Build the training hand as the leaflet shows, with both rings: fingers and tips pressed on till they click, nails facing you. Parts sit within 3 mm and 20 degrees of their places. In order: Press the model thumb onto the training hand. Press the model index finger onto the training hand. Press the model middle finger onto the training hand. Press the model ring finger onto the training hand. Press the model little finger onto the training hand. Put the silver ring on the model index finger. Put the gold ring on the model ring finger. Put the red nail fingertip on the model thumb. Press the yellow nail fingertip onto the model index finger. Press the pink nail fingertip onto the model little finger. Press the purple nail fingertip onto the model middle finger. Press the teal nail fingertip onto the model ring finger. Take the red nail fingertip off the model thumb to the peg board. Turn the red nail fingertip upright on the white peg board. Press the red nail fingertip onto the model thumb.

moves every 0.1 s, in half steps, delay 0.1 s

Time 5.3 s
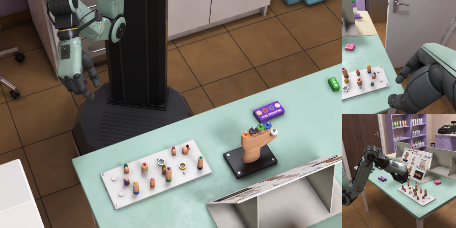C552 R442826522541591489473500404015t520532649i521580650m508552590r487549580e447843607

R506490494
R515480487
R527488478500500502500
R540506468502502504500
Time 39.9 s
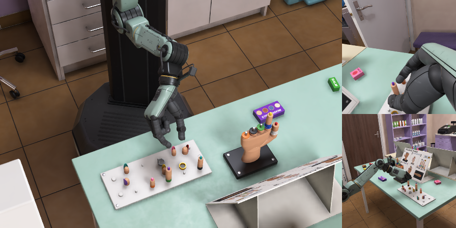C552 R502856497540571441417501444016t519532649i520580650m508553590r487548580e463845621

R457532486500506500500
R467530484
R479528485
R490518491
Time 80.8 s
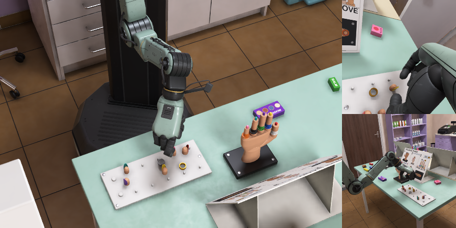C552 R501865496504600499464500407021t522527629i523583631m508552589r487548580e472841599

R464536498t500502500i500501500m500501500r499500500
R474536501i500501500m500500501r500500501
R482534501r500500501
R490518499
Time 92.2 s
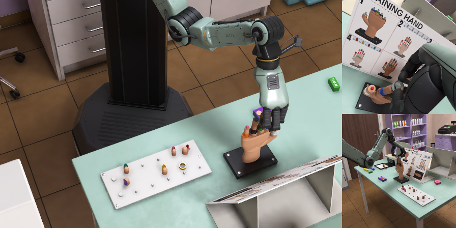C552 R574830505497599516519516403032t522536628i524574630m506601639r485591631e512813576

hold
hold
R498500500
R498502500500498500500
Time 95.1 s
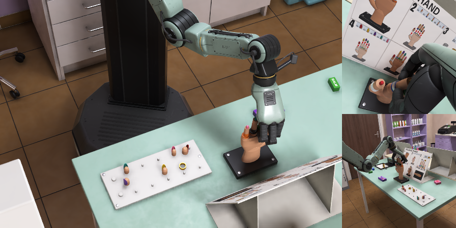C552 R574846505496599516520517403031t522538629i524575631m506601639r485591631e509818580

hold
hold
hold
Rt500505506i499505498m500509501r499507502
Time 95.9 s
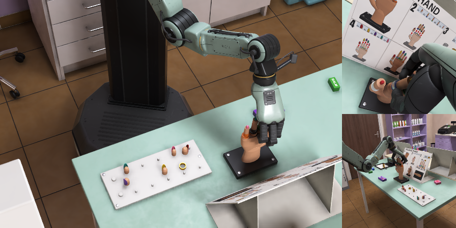C552 R574846506497599516520516403038t522539637i525583633m506611641r484599634e509818580

Rt500504505i501500502m500503502r500503502
Rt500503504i501500502m500503502r500503502
Rt499497505i500501502m500503502r500503502
Rt498489505i500501502m500503502r500503502
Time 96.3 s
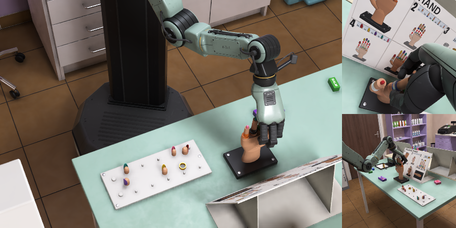C552 R574846505497599516520516403041t522538645i526583635m505615644r484603637e509818580

Rt496476504i500501502m500504501r500503502
Rt495473502i500499502m500504501r500503502
Rt497485501i501495502m500504501r500504501
Rt499497500m500503501r500504501
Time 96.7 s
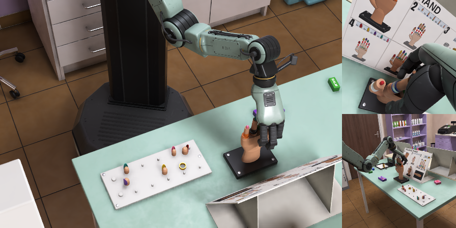C552 R574847505496599516520517403070t517512649i526582638m505620645r484607639e509818580

Rt501504499i501495501m500503501r500504501
R500496500i501497501m500503501
R500490500i501499502m500503501r500503501
R500478500t500501500i500500502m500503501r500503501
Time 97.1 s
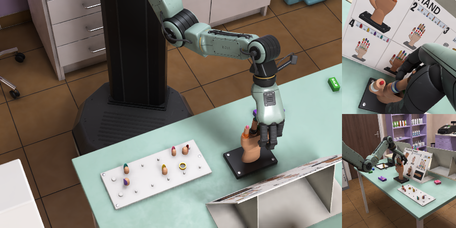C552 R574846505496599516520517403065t518516648i527578640m505624647r484611640e509818580

R498468500i500501502m500503501r500503501
R498456500i500502502m500503501r500503501
R500440500i500502502m500504501r500503501
R500428500i500502502m500504501r500503501
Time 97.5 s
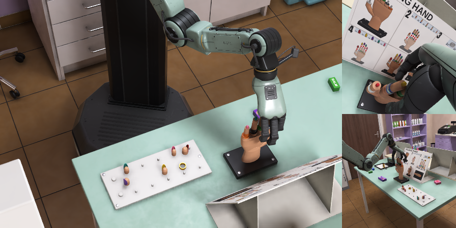C552 R574836505497599516520516403068t518517648i527580643m505629648r484616642e511815577

R500422500i500502502m500504500r500503501
R500426500i500503502m500504500r500503501
R500436500i500503502m500504500r500504501
R500454500i500503502m500503500r500504500
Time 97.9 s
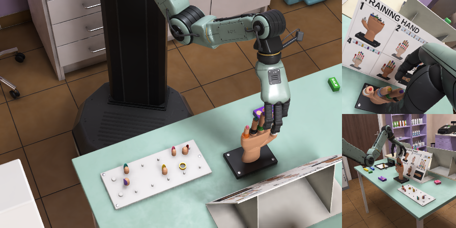C552 R574820505497599516520516403072t518517649i527583645m505634648r484620643e515808573

R500472500i500503502m500502500r500504500
R500486500i500503502r500504500
R500494500i500504502
Ri500504501r500503500
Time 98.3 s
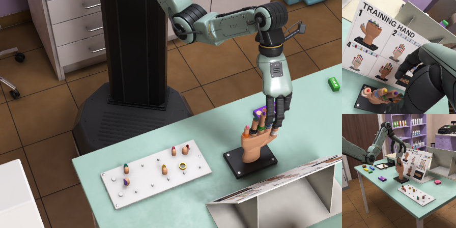C552 R574816505496599516520516403075t518517649i527587648m505636648r484625643e516806572

Ri500504501r500503500
Ri500504501r500503500
R494496500t502496497i492507493m500441488r500445490
R486486497t502500490i493502487m502417448r503419451
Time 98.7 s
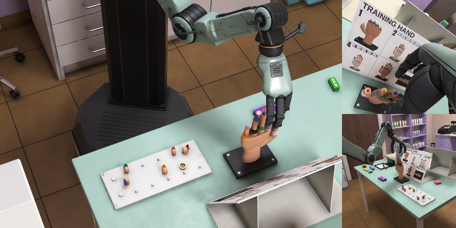C552 R574815505496599516520517403077t518517648i527592649m505634649r484627643e516806572

R472488492t503505483i496498483m503431440r503433435
R457504490500502500500t503507483i501493488r503476448
R445522487498508502500t502506489i501492494
R441532487496516504500t501507496i500496498
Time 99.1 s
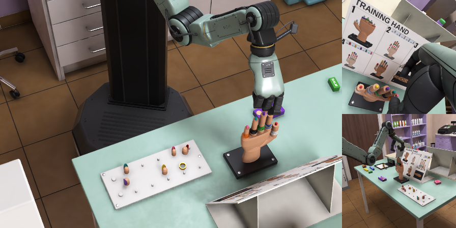C552 R566815503497599516519516403029t522522631i522588631m508553591r486548581e514807571

R439542486496524508500t500505499i500497500
R437548484493530512500t500504500i500497500
R435552484493532512500t500503500
R435554486493534510500t501500500
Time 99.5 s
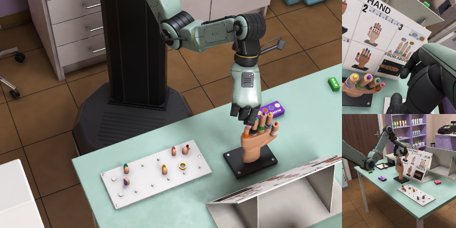C552 R550826499493599512495512401020t522529629i523583631m508553590r487548580e506817575

R435556486493534510500t501503499i501495498m500500498r500501498
R437558484493534510500t500501500i500499500m500500501r500501500
R439560484493534510500t500501500i500498500m500499500
R439562486495534510500i500502501m500500501r500499501
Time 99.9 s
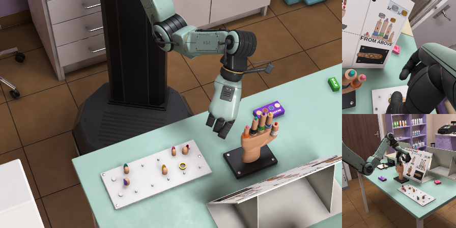C552 R536839496490599510468506405017t523530628i523581630m508552590r487549579e500823578

R439560486495534510500
R441558487496534508500i500502500
R447558489498530506500
R452554491498524504500
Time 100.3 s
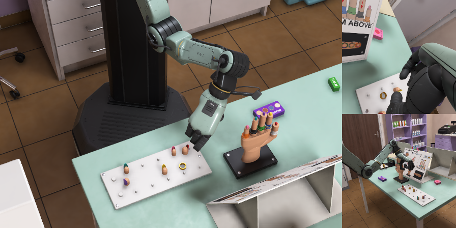C552 R522853493487599511445502416018t523530628i523582630m508552590r487548580e495825579

R458548492498518504500
R464546492498510502500
R470544494
R478538499
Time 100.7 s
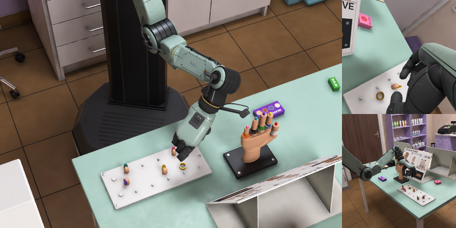C552 R514863491487598511438500422018t523530628i523582630m508552590r487548580e491828581

R486528499
hold
hold
R500498500
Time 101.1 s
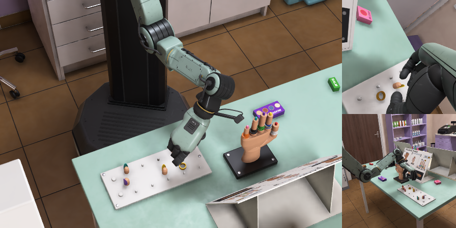C552 R512867491487599511438500421018t523530628i523582630m508552590r487548580e489829582

hold
R498510502
R498528504
R496542504
R496550504
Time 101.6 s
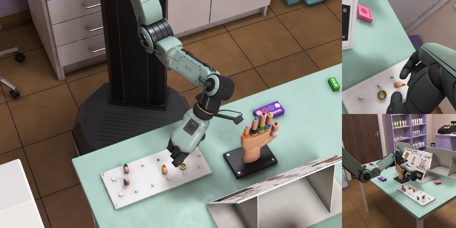C552 R512870492486599511438500421018t523530628i523582630m508552590r487548580e489830583

R494552506
R494546506
R496538504
R496534504
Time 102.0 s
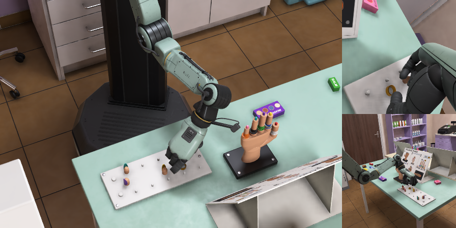C552 R511882493486598511438500421018t523530628i523582630m508552590r487548580e487832585

R496528504
R498520504
R498512502
hold
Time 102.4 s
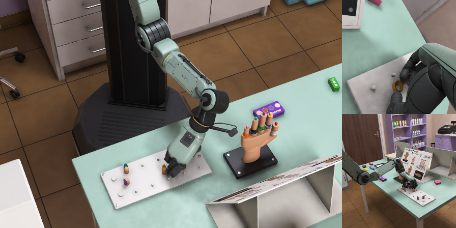C552 R510887493486598511438500421018t523530628i523582630m508552590r487548580e486832586

hold
Rt500501500i500499501
Rt500505500i500496501
hold
Ri500496500
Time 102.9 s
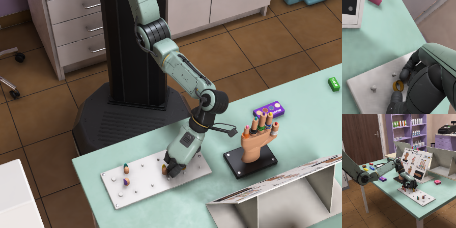C552 R510888493486599510438500421014t523533629i523580630m508552590r487548580e486832586

Ri501495500
Rt500501500
Rt499502500i500496501
Rt500503500i500499501
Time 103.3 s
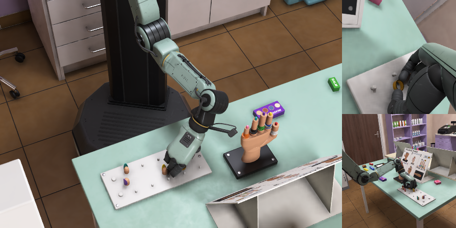C552 R510888493487599510438500421009t522536629i524575630m508552590r487548580e486832586

Rt500500499
Rt500502499i500498499m500500497r500501498
Rt501504498i501495498m500500496r500500496
hold
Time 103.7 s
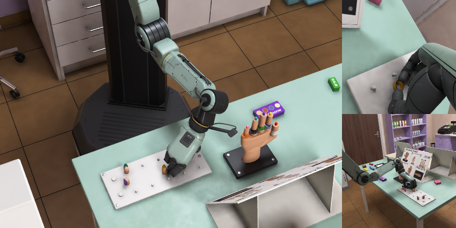C552 R510888493487599510438500421008t522537628i524574630m508553587r487549578e486832586

Rt501505498i501495498m500500496r500500496
Rm500500496r500500497
Rm500500496r500500497
Rm500500496r500501497
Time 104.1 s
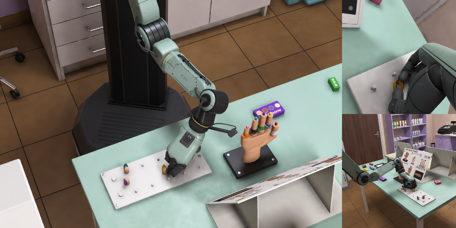C552 R510888493487599510438500421007t523537628i524574629m508553582r487548573e486832586

hold
Rm499498500r499500502
Rm500500503
hold
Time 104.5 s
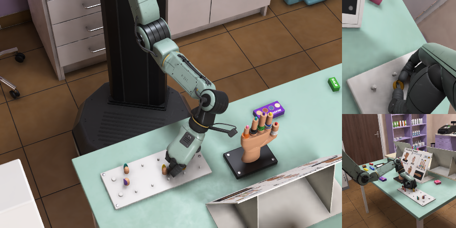C552 R510888493487599511438500421006t523537628i524574629m507552581r486549573e486832586

Ri501495499m500500503r499500503
Rm499500503
Rr499500503
Rm499500503r499500503
Rm500500503
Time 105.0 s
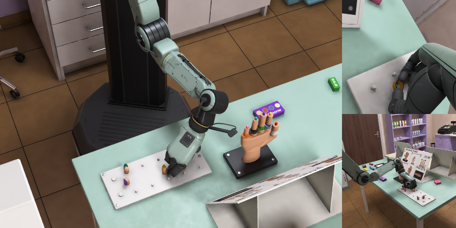C552 R510888493487599510438500421006t523537628i524573630m507552586r484548578e486832586

Rr499500503
Rm500501503
Rr500500503
Rm500501503r500500503
hold
Rm500502507r500501506
